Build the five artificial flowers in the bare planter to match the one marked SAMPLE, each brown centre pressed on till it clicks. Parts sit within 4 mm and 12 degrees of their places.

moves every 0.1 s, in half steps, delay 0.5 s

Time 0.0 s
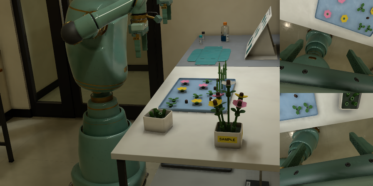C519 R493595648500600500477500403110e426566636 L527580740500600500477500403110e528532812

hold
B500498499
B501493498
R498500498 B502486496
L500500496 B503479493
B504472491
B505466489
B506460488
B507454486
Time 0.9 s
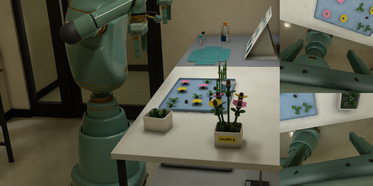C519 R493595647500600500476500403110e426566634 L527580738500600500477500403110e528532810

B507451484
B507448483
B507445483
B508443482
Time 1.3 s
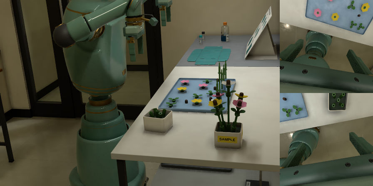C519 R487595632500600500474500404110e421566623 L525580722500600500474500403110e528532797

B508442482
B508443482
B507444482
B507446483
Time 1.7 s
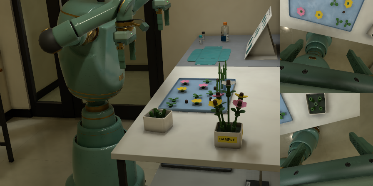C519 R477595604500600500468500405110e409566597 L519580693500600500469500405110e526532764

B507450484
B507453485
B506458487
L498498504 B505463489
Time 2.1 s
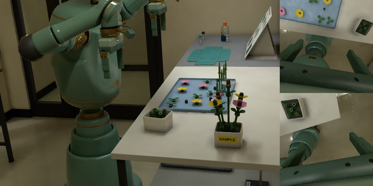C519 R467595580500600500464500407110e400566580 L513580667500600500464500407110e523532742

B504469490
B504476492
B503482494
B502490497
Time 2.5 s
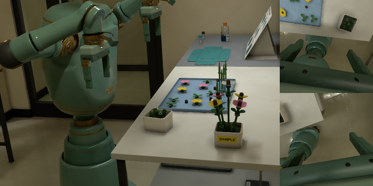C519 R454595556500600500459500409110e386566556 L505580639500600501460500408110e518532710

hold
hold
hold
hold
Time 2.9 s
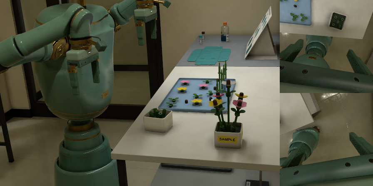C519 R448595545500600500457500410110e381566547 L500580628500600501458500409110e516532699

hold
hold
R500498502
hold
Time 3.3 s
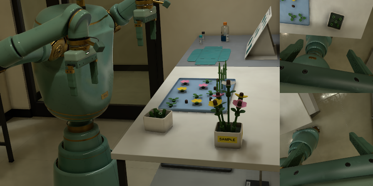C519 R447595544500600500457500410110e379566545 L500580626500600500457500410110e515532696

hold
hold
L504500504500502500500
L517504510498506500500
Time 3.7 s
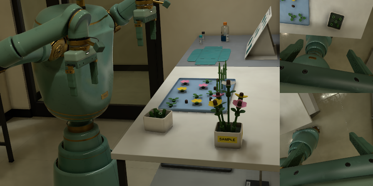C519 R447595543500600500457500410110e379566545 L500580626500600500457500410110e515532696

L536510521494512499500e525514534
L556516535490518499500e535518555
L573524549490524497500e543528574
L584532564487530495500e545534590
L587542574487534493500e542544606
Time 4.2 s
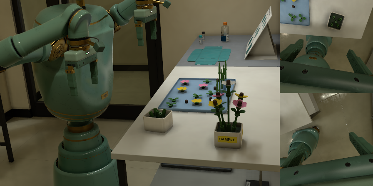C519 R447595543500600500457500410110e379566545 L501580627500600500456500410110e516532696

L584550584487536491500e537554611
L577556591489536489500e525556620
L565556592491536487500e513554615
L551554590493534485500e498552609
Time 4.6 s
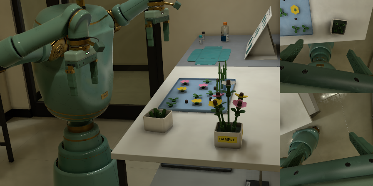C519 R447595543500600500457500410110e379566545 L514585635501600493443495418110e523536707

L538548581495530484500e491544597
L527542570497524486500e487540580
L517534555499520490500e486528564
L509520535499514494500
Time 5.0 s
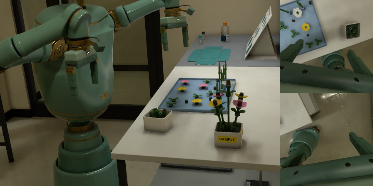C519 R447595543500600500457500410110e379566545 L531596653504598483423492436110e531547731

L503508516500506496500
L499502506
hold
hold
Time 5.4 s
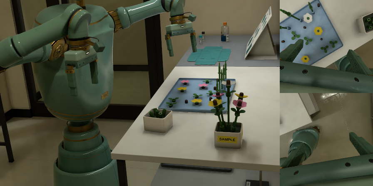C519 R447595544500600500457500410110e379566545 L539606669510597477411498454110e530557752

L509490493500502500500
L521482484
L538490472498506498500
L555506461496508498460
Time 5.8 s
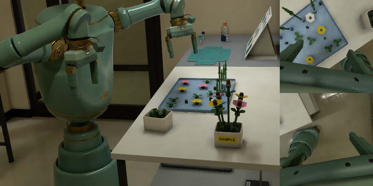C519 R447595543500600500457500410110e379566545 L539608673511597476409500458110e528560758

L570524451494512499460
L579536444494514497460
L579546444494516497460
L575554447494516497468
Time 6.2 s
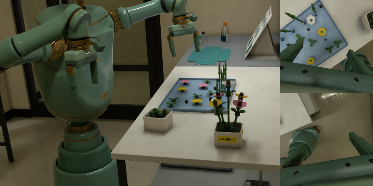C519 R447595543500600500457500410110e379566545 L544606670511596476408500460110e529559754

L564554454494512497500
L551550465494510497500
L534544477
L519536486498504496500
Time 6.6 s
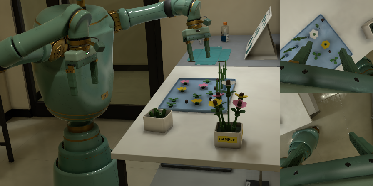C519 R447595543500600500457500410110e379566545 L560613658508595471405499470039e533566743

L508522495
L502510498
L500502500498500500500
hold
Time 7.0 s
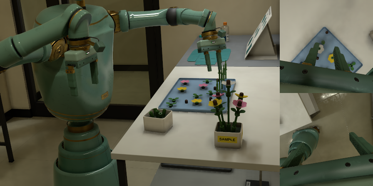C519 R447595543500600500457500410110e379566545 L570624651507594468403499477036e535574733

hold
hold
hold
hold
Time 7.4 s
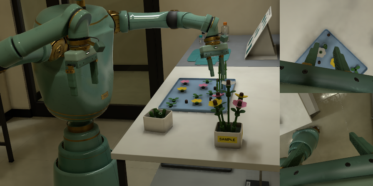C519 R447595543500600500457500410110e379566545 L572627650507594467402500479036e535576732

L498498502
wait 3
L498506500
L496518500
L498542500
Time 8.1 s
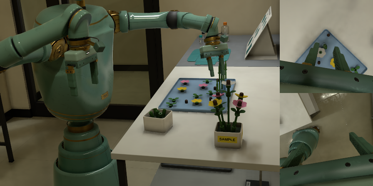C519 R447595543500600500457500410110e379566545 L571627650507594467402500479036e535576733

L500558500
L500558500
L498546500
L498526502
L500510502
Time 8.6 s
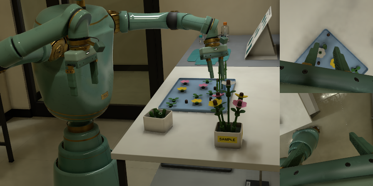C519 R447595543500600500457500410110e379566545 L571632650507594467402500479036e535579733

hold
hold
L498498500500500500464
hold
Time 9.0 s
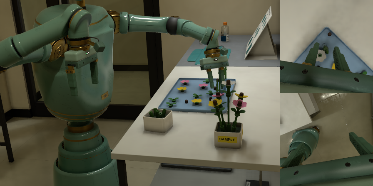C519 R447595543500600500457500410110e379566545 L571641650507594467402500479036e534583732

hold
hold
hold
hold
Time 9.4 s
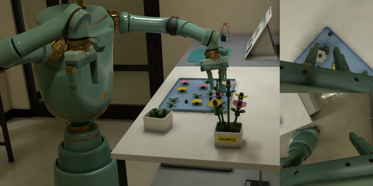C519 R447595543500600500457500410110e379566545 L571642650507594467402500479035e534584732

L500484500
L500468500
L498452500e502468502
L496442498502500500500
L487442489
L471448475504500502500
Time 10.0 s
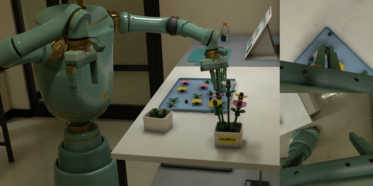C519 R447595543500600500457500410110e379566545 L571642650507594467402500479008e534584732

L454454458506500503500
L438458444508502503500
L427466433508502503500
L421472429508500503500
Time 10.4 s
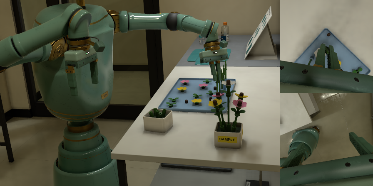C519 R447595544500600500457500410110e379566545 L571631650507594467402500478008e535578733

L419478427510500503500
L419480427511502505500
L419484427511502505500
L419488427510502503500
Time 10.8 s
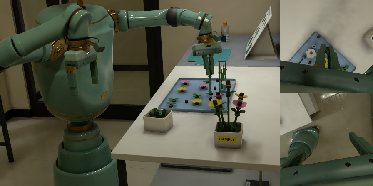C519 R447595543500600500457500410110e379566545 L560622640506596472402499479008e535572726

L417492428510500503500
L417494428510500503500
L419500429508502503500
L419506433508502503500
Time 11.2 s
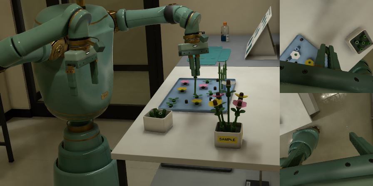C519 R447595543500600500457500410110e379566545 L543617624502598479402498479008e533566709

L428512442506500503500
L442518455504500502500
L459524474
L475526488502500500500
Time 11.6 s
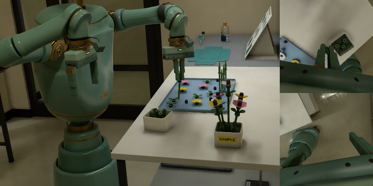C519 R447595543500600500457500410110e379566545 L524616606500599488402497480008e522562686

L488518497
L494510501
hold
hold
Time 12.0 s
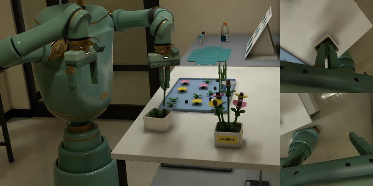C519 R447595543500600500457500410110e379566545 L512619597498600492402497480008e514563675

hold
L498504502
L498512504
L499512506e504500504
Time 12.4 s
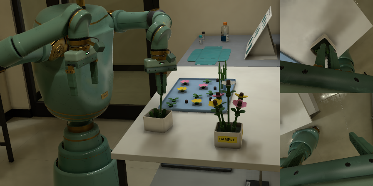C519 R447595543500600500457500410110e379566545 L510623596498600493402497480008e512565673

L498510504e502496504
L498508504e502500502
L498506502
L500504502
hold
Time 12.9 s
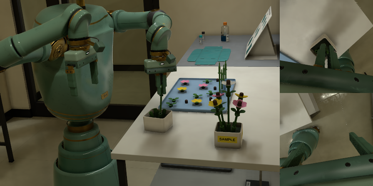C519 R447595543500600500457500410110e379566545 L509624596498600493402497480008e512566673

hold
hold
L498510504498500500500
L497520508
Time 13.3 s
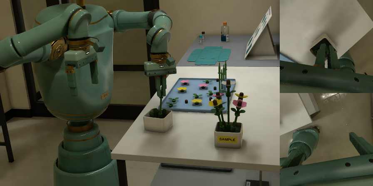C519 R447595543500600500457500410110e379566545 L509626597498600493402497480008e513566673

L497524508
L497522506
L498514504
L498506504500500500518
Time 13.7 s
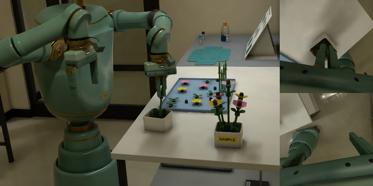C519 R447595543500600500457500410110e379566545 L509627597498600492402497480008e513566673

hold
hold
L500498500
hold
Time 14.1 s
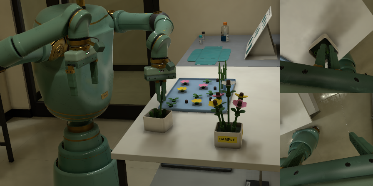C519 R447595543500600500457500410110e379566545 L509632599498600492402496480008e514569675

hold
L502480496
L503462490
L503450488
L505446491
L521442508498500498500
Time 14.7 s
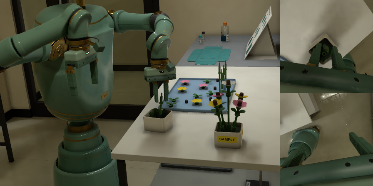C519 R447595543500600500457500410110e379566545 L509632599498600492402496480026e515569675

L539442530496500498510
L555450555496498498500
L563462574496498498500
L568474584496500498500
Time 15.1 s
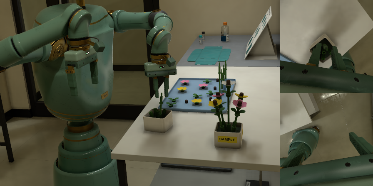C519 R447595543500600500457500410110e379566545 L509625597498600492402496480026e513566674

L568482586494500499500
L569486588494500499500
L569490588494500499500
L569494590494500499500
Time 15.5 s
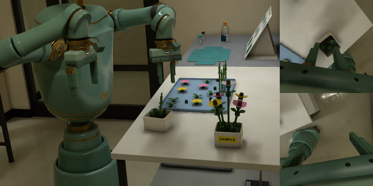C519 R447595543500600500457500410110e379566545 L519613605500599489402497479036e521559686

L567498588494500499500
L569500590494498497500e515510593
L569500588494498497500e508512588
L569502590494500497500e504516584
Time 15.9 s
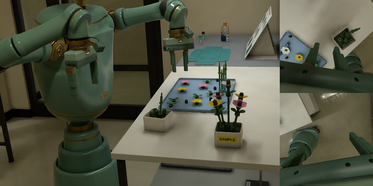C519 R447595543500600500457500410110e379566545 L531609620501599484402498480036e529558701

L567506590494500499500e498522585
L567510588494500499500e493524579
L567512588494500497500e491522571
L564518586494498497500
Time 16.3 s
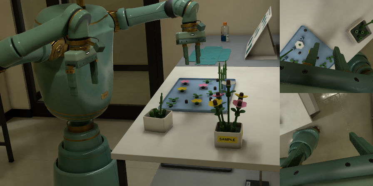C519 R447595543500600500457500410110e379566545 L548609641503598478402498479036e534561726

L566522586494498497500
L564530584496500498500
L560536579496500498500
L548542566496498498500
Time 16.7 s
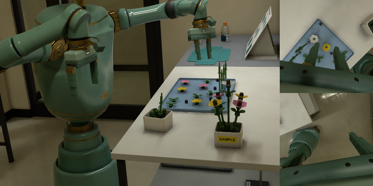C519 R447595543500600500457500410110e379566545 L561610658504596474402499479036e534565740

L537546551496498496500
L523542532
L511536515
L505522506
